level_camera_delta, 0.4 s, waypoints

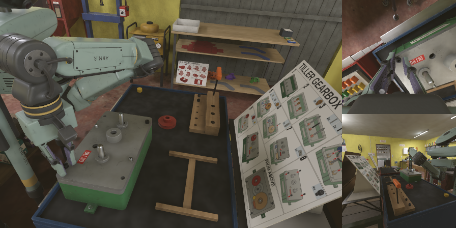R -225 375 320, 0 100 1, 63 -1 78, 19. Base. Camera 480, 3 58 81, 100 -6 0

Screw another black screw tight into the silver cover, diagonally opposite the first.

R499500500500387500500 B500500500
